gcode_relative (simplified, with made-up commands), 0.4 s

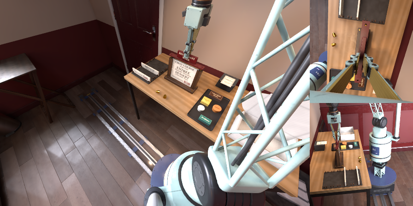R 694 -95 1113, 0 0 -100, 66 -75 0, 13. Base. Camera 53 201 1475, 59 -7 -81, -12 -99 0

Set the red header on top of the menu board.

G91 G1 X0.0 Y0.0 Z-9.0 A0.0 B0.0 C0.0 S0.7
